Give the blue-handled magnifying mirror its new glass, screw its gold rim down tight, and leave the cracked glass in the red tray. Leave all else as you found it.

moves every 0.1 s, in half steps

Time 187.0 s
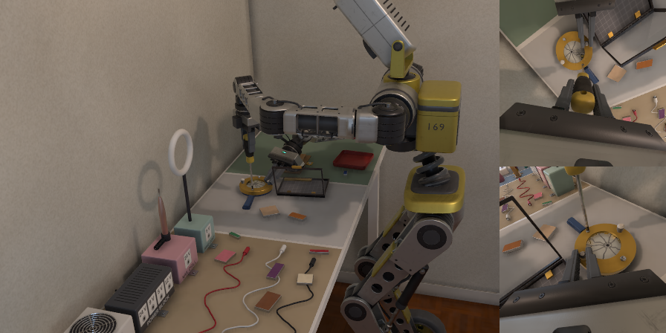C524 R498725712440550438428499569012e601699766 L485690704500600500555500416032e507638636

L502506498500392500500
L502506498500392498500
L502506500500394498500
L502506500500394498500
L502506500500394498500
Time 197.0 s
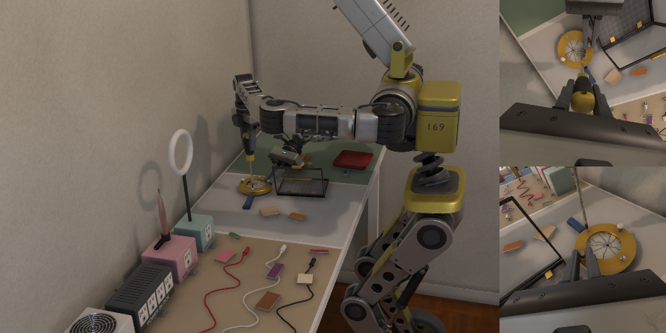C524 R498725712440550438428499569012e601699766 L485688704500600500549500413032e507638636

L498500502498612500500
L498502502498606500500
L498510500500578500500
L498516500500540500500
L498512500500478500500
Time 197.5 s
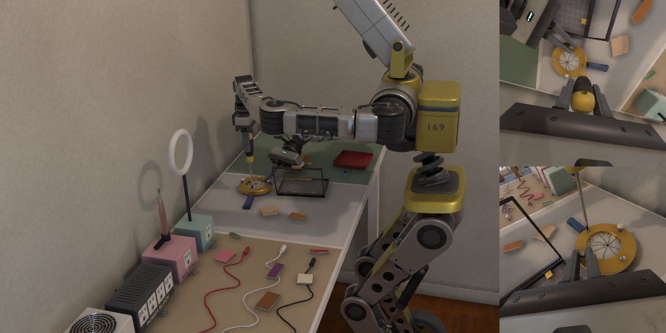C524 R498725712440550438428499569012e601699766 L485690704500600500473500404032e507638636

L500506500500424500500
L500506498500398500500
L500506498500394498500
L500506498500394498500
L502506498500392500500
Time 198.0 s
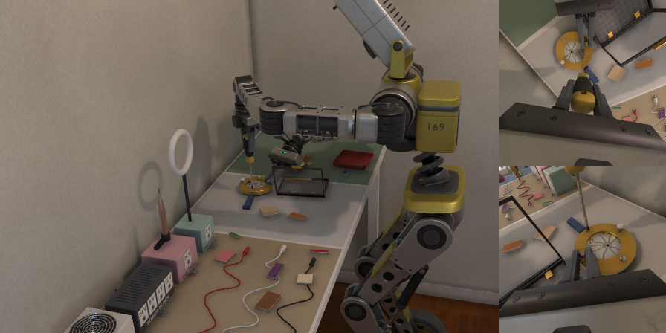C524 R498725712440550438428499569012e601699766 L485690704500600500555500416032e507638636

L502506498500392500500
L502506498500394498500
L502506500500394498500
L502506500500392498500
L502506500500392498500
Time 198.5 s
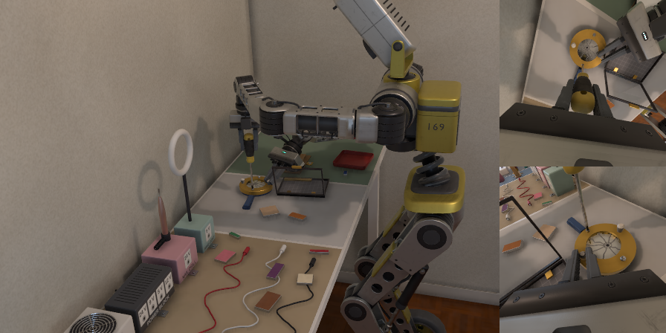C524 R498725712440550438428499569012e601699766 L485690704499600500600501499032e507638635

L502506502500394498500
L502506502500394498500
L502506502500394498500
L502506502500394498500
L500506502500392498500
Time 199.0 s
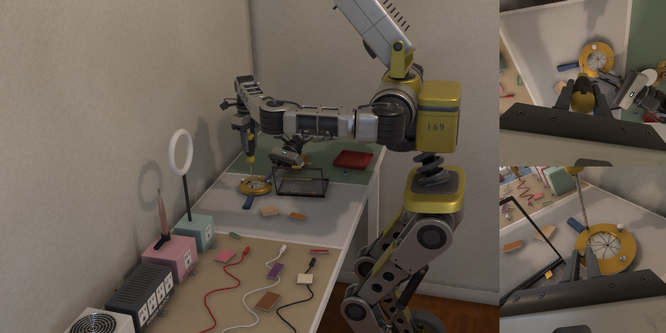C524 R498725712440550438428499569012e601699766 L485690704499600500557501582032e507638636

L500506502502392498500
L500506502502394498500
L500506502502394498500
L501506504500394498500
L500506502500394498500
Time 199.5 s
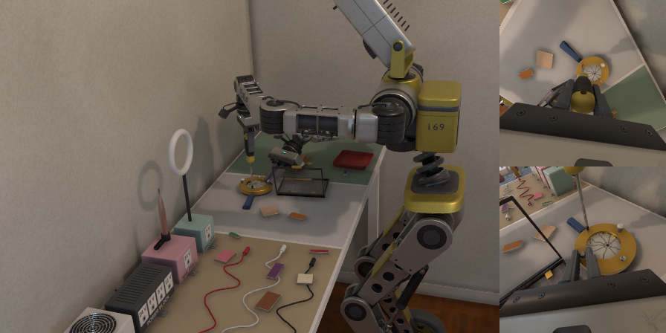C524 R498725712440550438428499569012e601699766 L485690705499600500463500593032e507638636

L498506502502392498500
L498506502502392498500e500494502
L498506502502400498500
L500506502500438500500
L500506502500476500500
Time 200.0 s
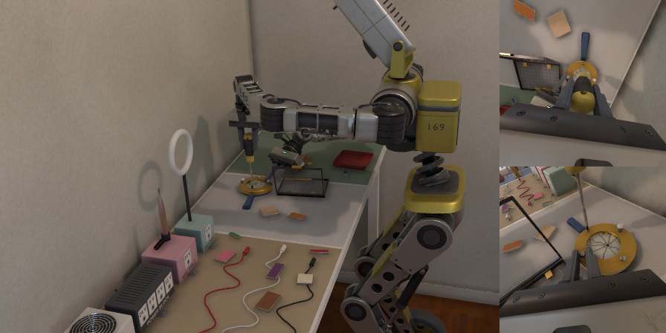C524 R498725712440550438428499569012e601699766 L485690705500600500406500534032e508637637

hold
hold
L500496500
L500488500502506498500
L500488500502546498500
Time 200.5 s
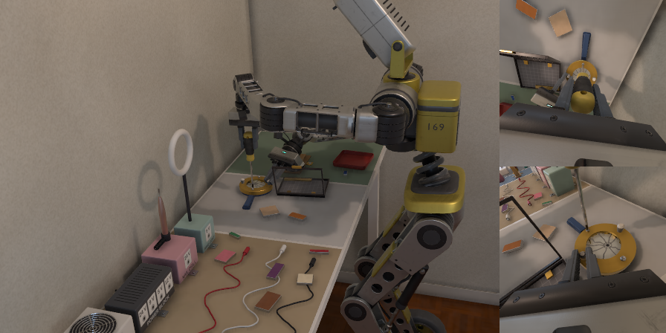C524 R498725712440550438428499569012e601699766 L485688705500600500407500538032e508636637

L500496500500588500500
L502500500500606500500
L502502500500610500500
L500502500500610500500
L500500500500610500500
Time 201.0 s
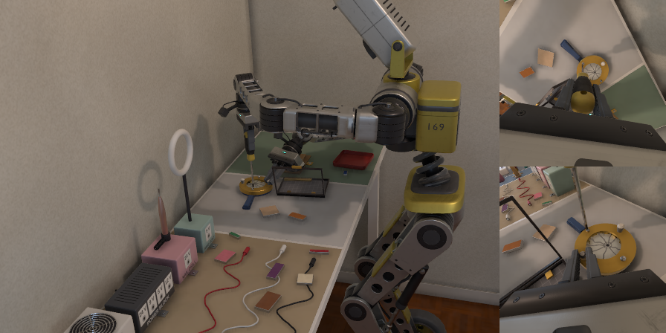C524 R498725712440550438428499569012e601699766 L486688704500600500481500598032e507636636

L500500500500610500500
L500500498500612500500
L498500498500612500500
L498500498500610500500
L498500498500610500500
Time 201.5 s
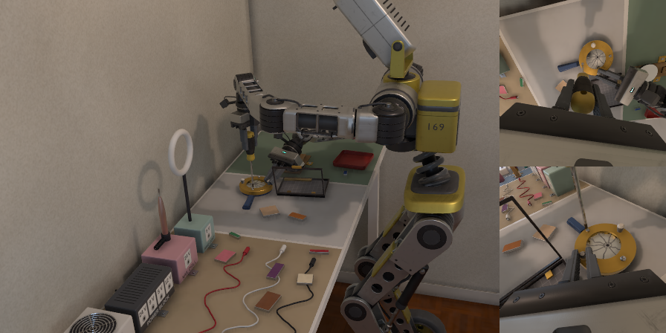C524 R498725712440550438428499569012e601699766 L486688704500600500575500566032e507637636

L498500498500612500500
L498502498500612500500
L498502498500610500500
L498500500500610500500
L498500500500610500500
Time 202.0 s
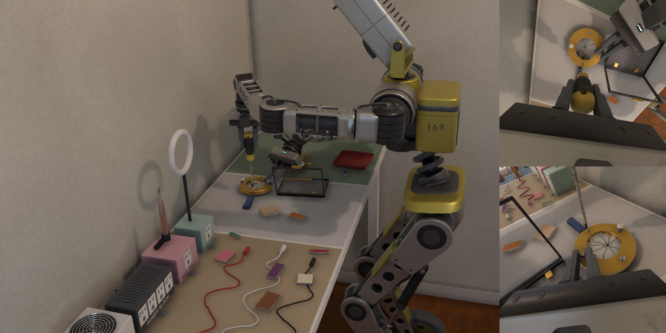C524 R498725712440550438428499569012e601699766 L485688704500600500595500468032e507637635

L496502501500612498500
L496502501500612498500
L498500502500610500500
L498500502500610500500
L498500502500612500500
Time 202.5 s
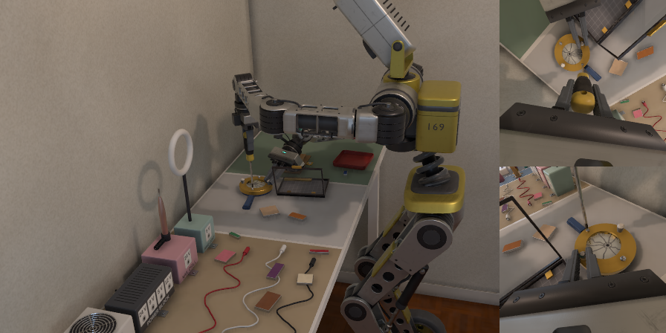C524 R498725712440550438428499569012e601699766 L485688704500600500520500402032e507638636

L498502502500606500500
L498510500500578500500
L498516500500540500500
L498512500500478500500
L500506500500424500500
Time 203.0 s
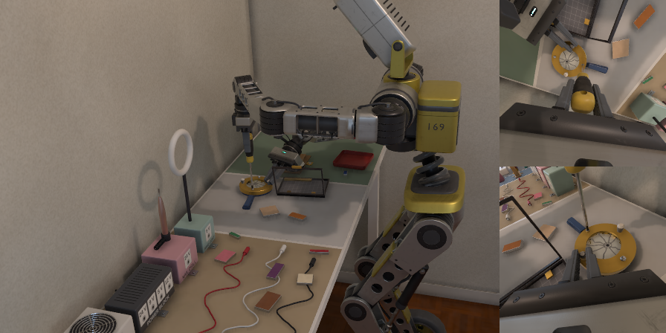C524 R498725712440550438428499569012e601699766 L485690704500600500490500400032e507638636

L500506498500398500500
L500506498500394500500
L500506498500394498500
L500506498500394500500
L502506498500392500500
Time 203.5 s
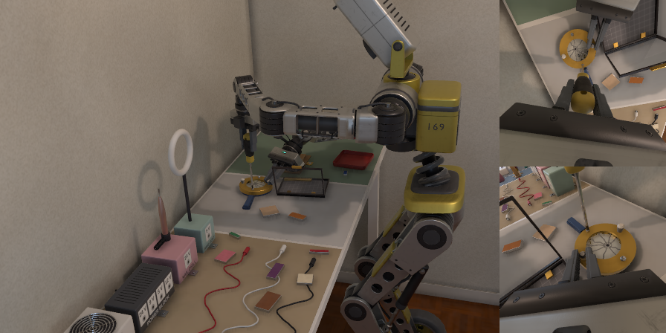C524 R498725712440550438428499569012e601699766 L485690704500600501576501436032e507638635

L502506500500392498500
L502506500500394498500
L502506500500394498500
L502506500500392498500
L502506502500392498500
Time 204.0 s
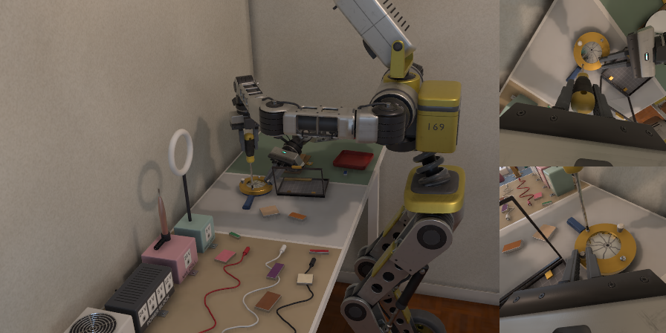C524 R498725712440550438428499569012e601699766 L485690704499600501596500528032e507638635

L502506502500394498500
L502506502500394498500
L502506502500394498500
L500506502500394498500
L500506502500392498500
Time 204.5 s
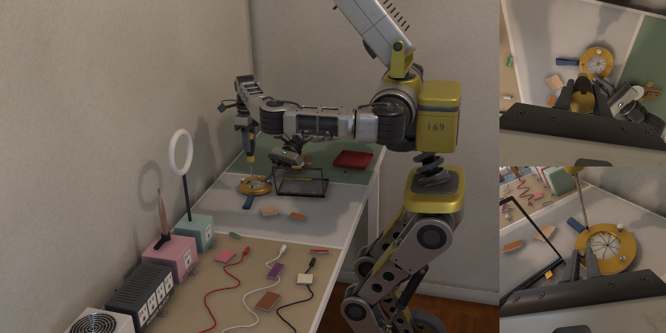C524 R498725712440550438428499569012e601699766 L485690704499600500530500595032e507638636

L500506502502392498500
L500506502502394498500
L500506502502394498500
L501506504500394498500
L498506502500394498500
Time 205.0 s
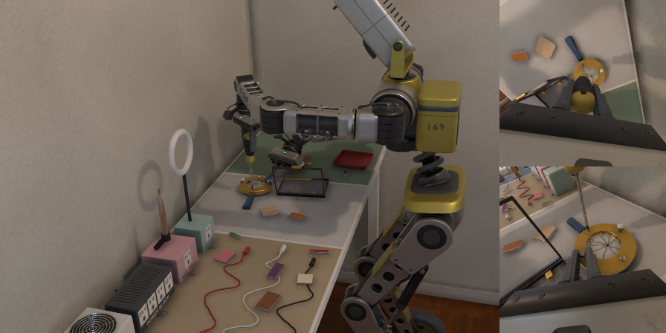C524 R498725712440550438428499569012e601699766 L485690705499600499438500578032e507638636

L498506502502392498500
L498506502502400498500
L500506502502436498500
hold
hold
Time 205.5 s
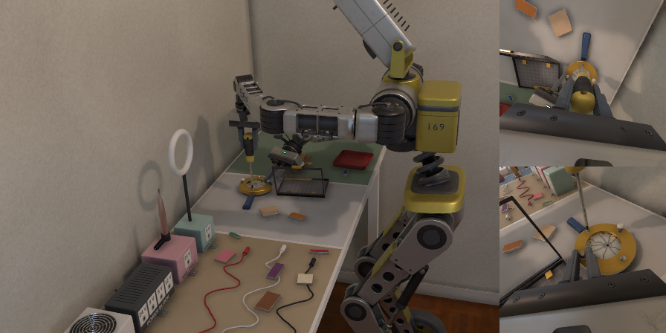C524 R498725712440550438428499569012e601699766 L485690705500600500405500532032e507638637

L500506502
L500504502
L500496502
L500488502500506500500
L502488502500544500500
L502496500500586500500
L500500500500606500500
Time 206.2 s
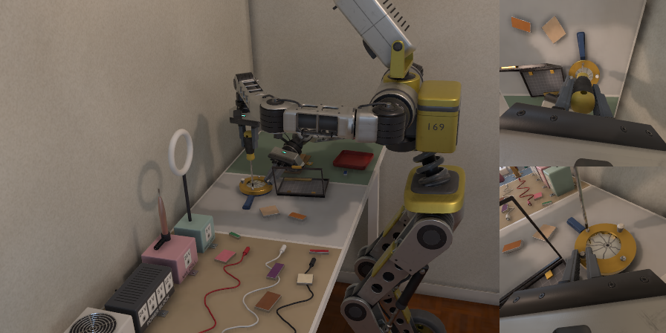C524 R498725712440550438428499569012e601699766 L485688705500600500421500561032e507637636

L500500500500610500500
L500500500500612500500
L500502498500612500500
L500502498500610500500
L500500498500610500500
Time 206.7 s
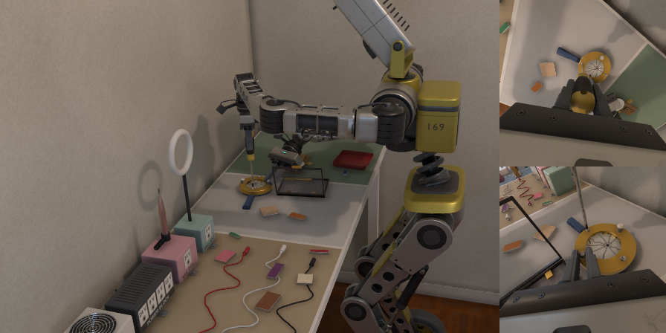C524 R498725712440550438428499569012e601699766 L486688704500600500512500599032e507638636

L500500498500612500500
L498500498500612500500
L498502498500610500500
L498502498500610500500
L498500498500610500500
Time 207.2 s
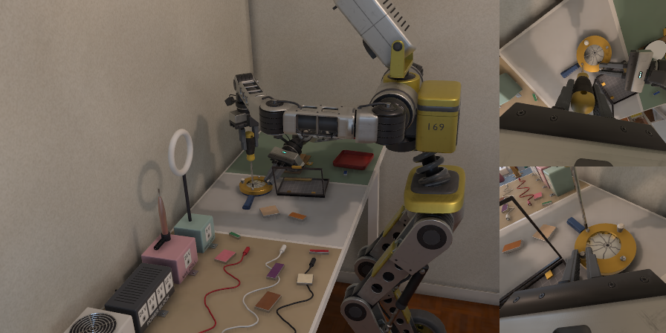C524 R498725712440550438428499569012e601699766 L485688704500600500592500539032e507638635

L498500498500610500500
L498500500500612500500
L496500501500612500500
L496500501500610500500
L498502500500610500500
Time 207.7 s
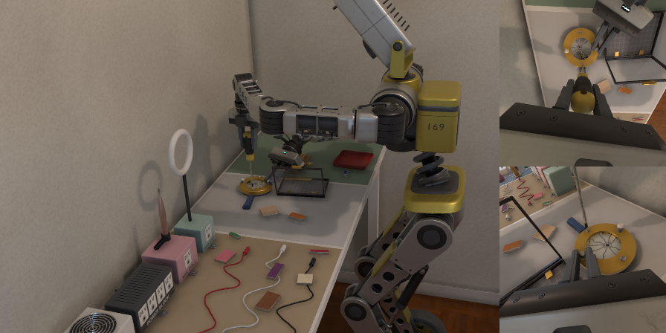C524 R498725712440550438428499569012e601699766 L485688704500600500580500440032e507638635

L498502502500612500500
L498500502500612500500
L498500502500610500500
L498502502500606500500
L498510502500578500500
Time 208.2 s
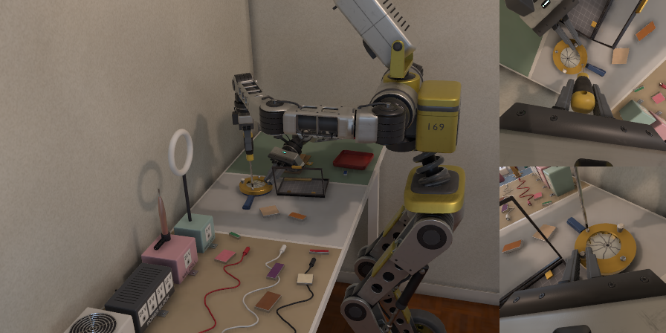C524 R498725712440550438428499569012e601699766 L485688704500600500490500400032e507638636

L498516500500540500500
L498512500500478500500
L500506500500422500500
L500506498500396500500
L500506498500392500500
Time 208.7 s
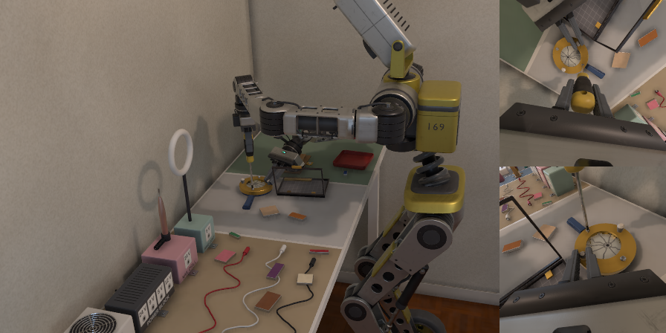C524 R498725712440550438428499569012e601699766 L485690704500600500520500402032e507639636

L500506498500390498500
L502506498500390498500
L502506498500390500500
L502506500500390498500
L502506500500390498500
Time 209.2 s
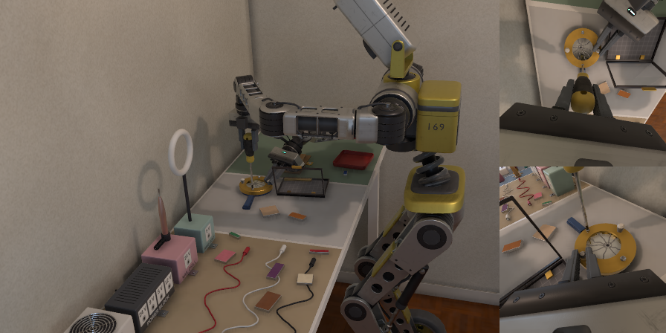C524 R498725712440550438428499569012e601699766 L485689704500600501593501464032e507639635

L502506500498390498500
L502506500500392498500
L502506500500392498500
L502506502500390498500
L502506502500390498500
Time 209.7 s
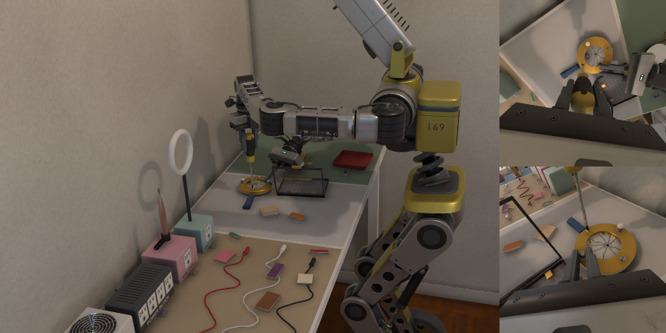C524 R498725712440550438428499569012e601699766 L485689704499600500580500560032e507639635

L500506502500390498500
L500506502500390498500
L500506502500392498500
L500504502502392498500
L500504502502390498500
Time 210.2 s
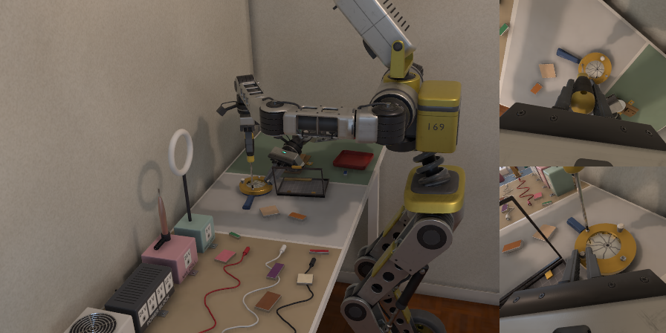C524 R498725712440550438428499569012e601699766 L485689704499600500493500600032e507639636

L500504502502398498500
L500504502500436498500
L500504502500476498500
hold
hold
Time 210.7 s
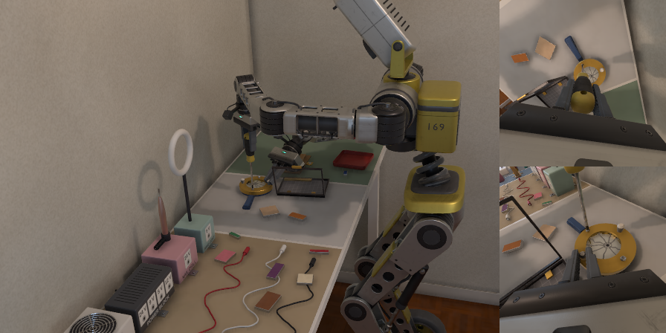C524 R498725712440550438428499569012e601699766 L485689705499600500447500585032e507639636

L500488502
L500470498
L490450482
L479442461
R502506500500500498500 L472456447500498500500
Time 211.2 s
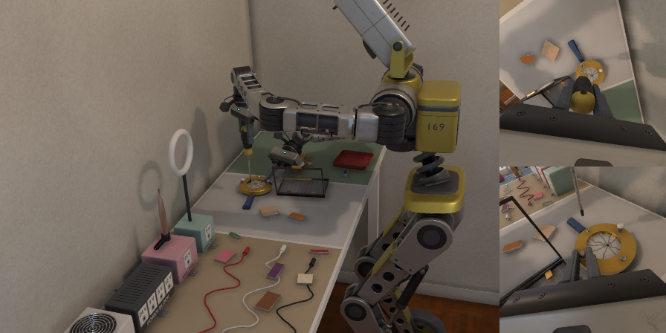C524 R498725712440550438428499569012e601699766 L483680700500600500447500585032e507634633

R502494500 L473480442
R502480500 L478494454
R500470500 L485498470
R500470500 L493500487
R502476500
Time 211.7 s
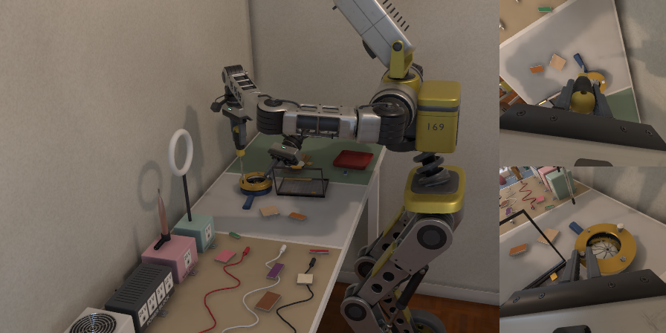C524 R499720712440550438428500569012e600698768 L478677690500600500446500584032e506633625

R500486502
R500494500498500502500
hold
hold
R500500500
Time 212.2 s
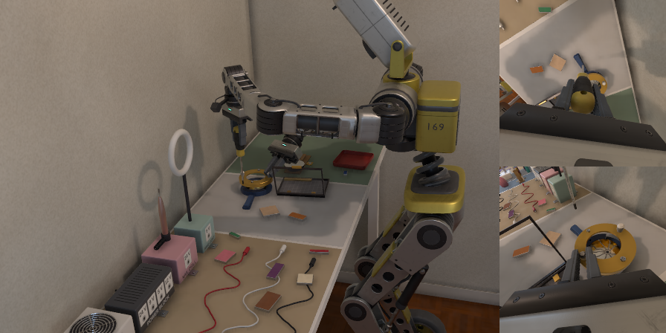C524 R499718712440550437428500569012e600697768 L478677690500600500446500584032e506633625

hold
hold
R500498518500494500500
R498494537500488500500
R496492556500486500500
R497492564500484500500
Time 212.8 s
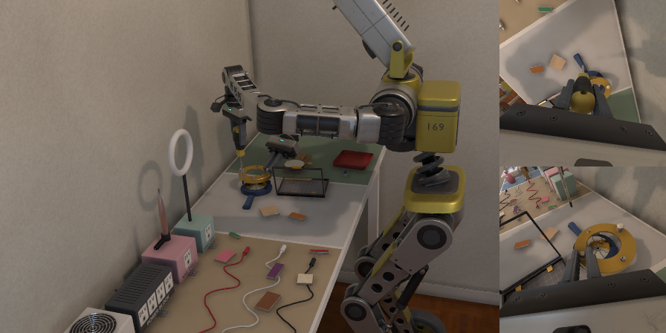C524 R498717721445550433422500563012e599695771 L478677690500600500446500584032e506633625

R498490568500484500500
R496494568500486500500
R496496568500486502500
R496498568500486502500
R497504570502486500500
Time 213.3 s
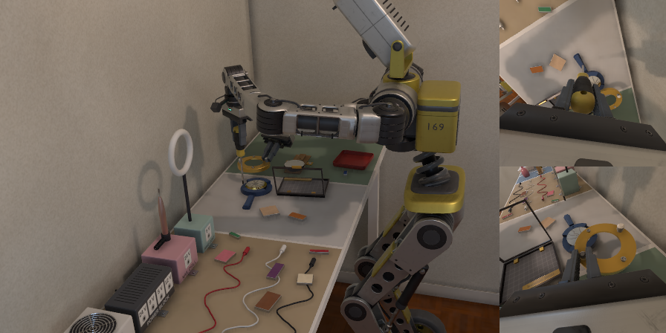C524 R498716740455549425414499551012e595690774 L478677690500600500446500584032e506633625

R496510568502486500500
R497520564500484500500
R498530556500486500500
R499540533500490500500
R501544514502494500500
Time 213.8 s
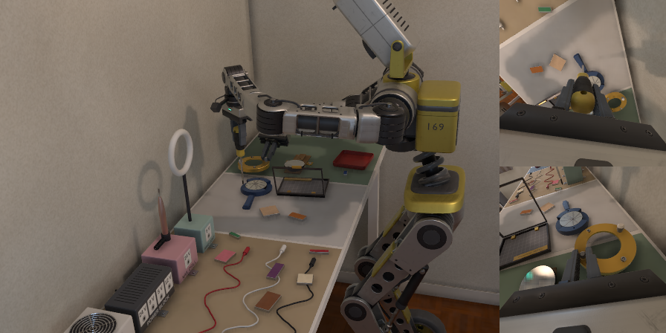C524 R497722753464549421409499541012e584685773 L478677690500600500446500584032e506633625

R501536504
R498524502
R498512500
R500504500500500500521
hold
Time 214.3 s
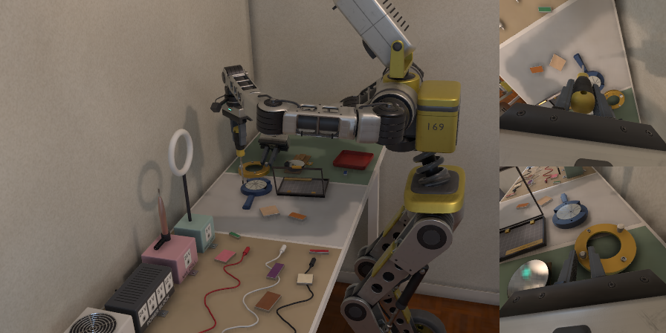C524 R497727754465550421408499540033e582685771 L478677690500600500446500584032e506633625

hold
hold
R500498502
R504484511
R508468519502500500540
R507454503517498494540
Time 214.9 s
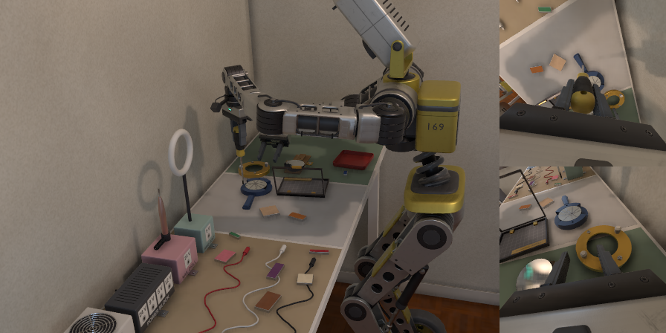C524 R498723756466552422408499540067e583684773 L478678690500600500446500584032e506633625

R500452471532494489540
R488464433542490487521
R477480405544490486500e461486488
R471490394542490485500
R471494394542490485500
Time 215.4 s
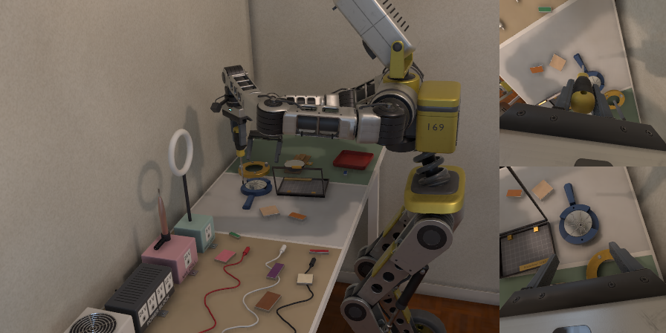C524 R493716735481582445405498530094e577679773 L478678690500600500446500584032e506633625

R473496404540490485500 L500498500
R478498417534492488500
R486500446525494491500
R494502471517496492500
hold
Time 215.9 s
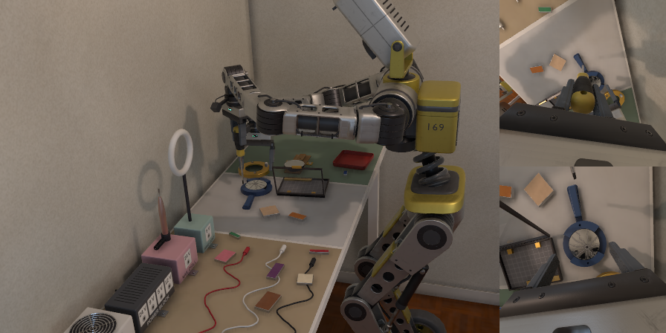C524 R489716718492594467403500524094e561673761 L478677690500600500446500584032e506633625

R500500498502498500500
hold
hold
hold
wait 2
R499516496
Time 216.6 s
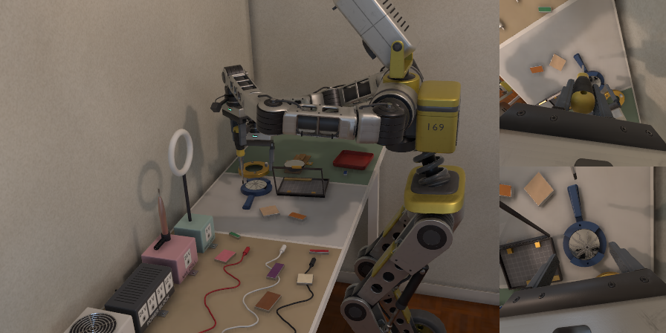C524 R489716719492594467403500523094e561673761 L478677690500600500446500584032e506633625

R496532493
R496548491
R496554491500502500500
R499544494
R499530496
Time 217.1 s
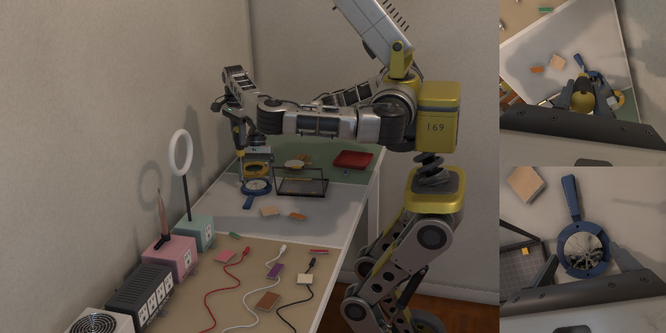C524 R488728716492594467403500524094e561677758 L478677690500600500446500584032e506633625

R499520496
R499514496500500500475
R500508500
hold
hold
R500498500
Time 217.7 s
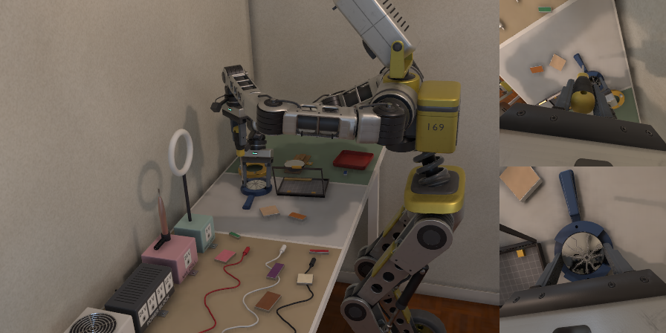C524 R488730716492594467403500524075e561678757 L478677690500600500446500584032e506633625

R500490500500500500493
R500476500
R502458502500494500500
R511446504500486500504
R543448517500466500500
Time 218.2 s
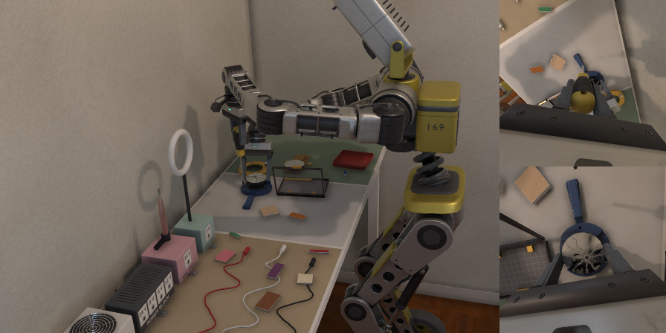C524 R489722716493594467402500520075e560675759 L478677690500600500446500584032e506633625

R575456535500448500500e533494548
R598466544500440498500
R607476549500438498500
R611484550500440498500
R611488552500442498500
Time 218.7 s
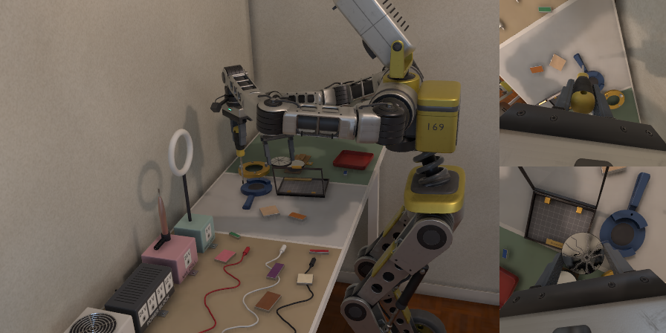C524 R514714728510594468405499467075e573673774 L478677690500600500446500584032e506633625

R612492554500442498500
R612494554500442498500e571480552
R612496554500444498500e573468552
R612500554500444498500e577468545
R610504554500442498500
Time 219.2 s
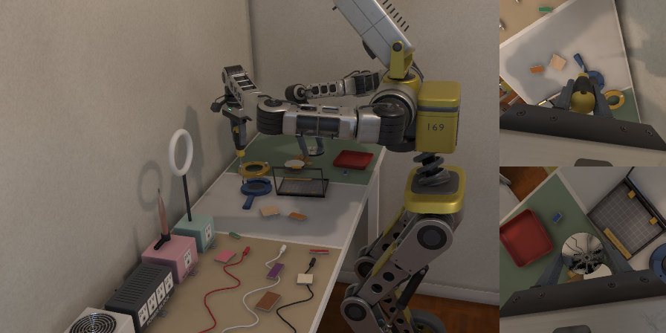C524 R544712742525594478435500424075e594667788 L478677690500600500446500584032e506633625

R610506554500442498500
R608510554500440498500
R606516553500440498500
R592522548500444498500
R576526539500450500500
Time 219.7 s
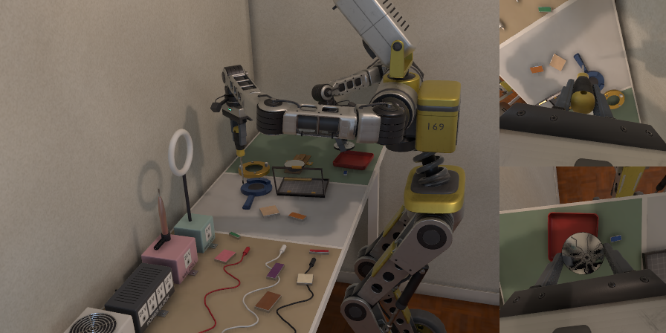C524 R572716756534594494484500401075e616658794 L478677690500600500446500584032e506633625

R549526526500462500500
R523522513502474500500
R507514505
R500504502500496500500
hold
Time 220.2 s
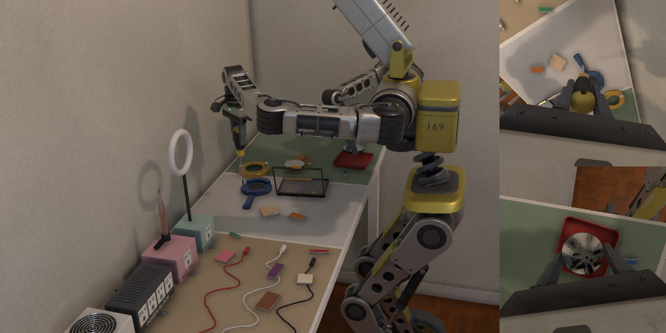C524 R579720760534594502506500400075e622656794 L478677690500600500446500584032e506633625

hold
hold
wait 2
R500520498
R499540496
R500544498
